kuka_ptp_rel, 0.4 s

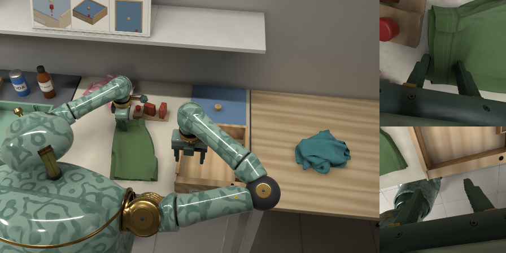R joints 146 76 -107 133 156 -124 97, 371 -314 193, 1 0 -100, 7 -100 0, 70. L joints 87 -4 -65 51 102 -123 9, 617 -5 16, -1 1 -100, -99 -13 1, 44. Torso joints 201. Base. Camera -340 -425 1213, 64 10 -77, 18 -98 2

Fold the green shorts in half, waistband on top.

L: PTP_REL {A1 -0.37, A2 0.61, A3 -0.13, A4 1.46, A5 0.39, A6 -0.35, A7 0.85}
L: GRIP(36.0)
